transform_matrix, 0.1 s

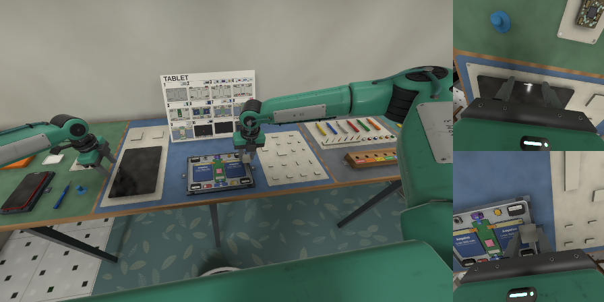R 562 -154 50, 0 0 -100, -2 -100 0, 36. L 599 391 32, 0 -8 -100, 100 -1 0, 60. Base. Camera 131 -11 573, 67 -10 -74, -14 -99 0
right matrix: 1.000 -0.023 0.001 0.562 -0.023 -1.000 -0.002 -0.154 0.001 0.002 -1.000 0.050; gripper: 0.036
left matrix: 0.007 1.000 0.001 0.599 0.997 -0.007 -0.083 0.391 -0.083 0.001 -0.997 0.032; gripper: 0.060
base: 0.000 0.000 0.000

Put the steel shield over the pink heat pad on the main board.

right matrix: 1.000 -0.014 0.001 0.551 -0.014 -1.000 0.006 -0.103 0.001 -0.006 -1.000 0.046; gripper: 0.034
left matrix: 0.007 1.000 0.001 0.599 0.996 -0.007 -0.084 0.391 -0.084 0.001 -0.997 0.032
